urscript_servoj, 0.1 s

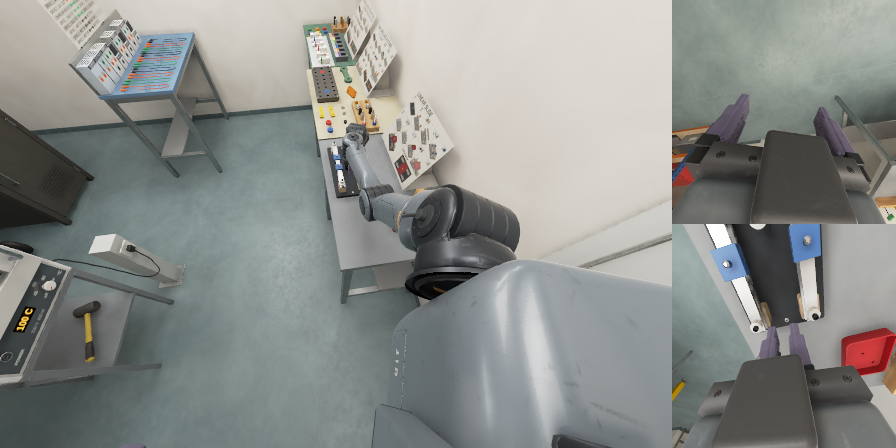R joints 18 33 60 51 26 -88 -19, 255 -786 977, -1 0 -100, -95 -32 1, 18. L joints 29 -2 14 76 -32 -106 20, 579 275 1051, 0 0 -100, 0 -100 0, 94. Torso joints 638. Base. Head -77 60. Camera 175 -65 1754, 11 -49 -87, -98 -22 0
servoj([0.3152, 0.5745, 1.0436, 0.8917, 0.4517, -1.5409, -0.3394]) # right
rq_move(206) # right
servoj([0.5136, -0.0393, 0.2435, 1.3218, -0.5628, -1.8580, 0.3492]) # left
rq_move(0) # left
set_torso([0.638])
set_base([0.000, 0.000, 0.0000])
set_head([-1.3501, 1.0504])

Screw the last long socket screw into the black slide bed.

servoj([0.2694, 0.5679, 1.1047, 0.9315, 0.2174, -1.5563, -0.6149]) # right
set_head([-1.3486, 1.0506])
